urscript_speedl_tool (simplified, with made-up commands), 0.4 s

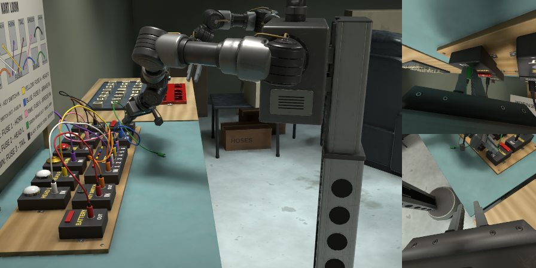R -38 354 1897, -22 77 -60, -94 -1 34, 23. L -281 473 1692, -58 63 52, -67 0 -74, 11. Base. Camera 536, 0 30 95, 100 1 0

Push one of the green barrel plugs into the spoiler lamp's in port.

right: speedl(in_tool([0.000, 0.000, 0.000, 0.00, 0.00, 0.00]), a=5)
right: rq_move(203)
left: speedl(in_tool([-0.018, -0.001, -0.015, 0.00, 0.00, 0.00]), a=5)
left: rq_move(255)
set_base([0.000, 0.000, 0.000])
